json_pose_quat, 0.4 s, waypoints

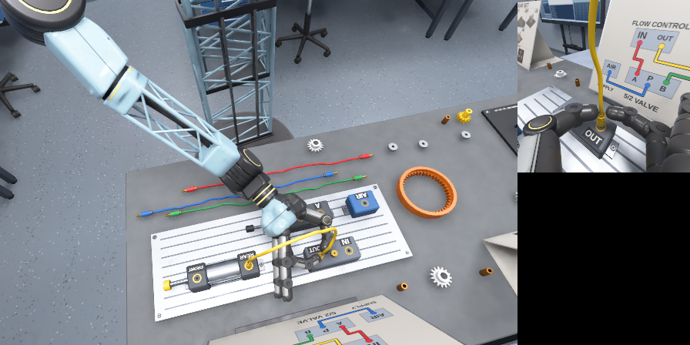R 790 -80 93, 86 38 -33, 41 -91 0, 10, tips 0 -20 158, 30 124 157, 0 13 160, -30 125 157. Base. Camera 906 -273 781, -48 18 -86, 37 93 -2
{"arm": {"position": [0.790, -0.080, 0.093], "rotation": [0.119, -0.797, -0.171, -0.567], "gripper": 0.010, "thumb": [0.000, -0.020, 0.158], "index": [0.030, 0.124, 0.157], "middle": [0.000, 0.013, 0.160], "ring": [-0.030, 0.125, 0.157]}, "base": [0.000, 0.000, 0.000]}

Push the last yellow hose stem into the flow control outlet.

{"arm": {"position": [0.790, -0.080, 0.092], "gripper": 0.001, "thumb": [0.000, -0.016, 0.156], "index": [0.030, 0.123, 0.158], "middle": [0.000, 0.005, 0.157], "ring": [-0.030, 0.124, 0.158]}}
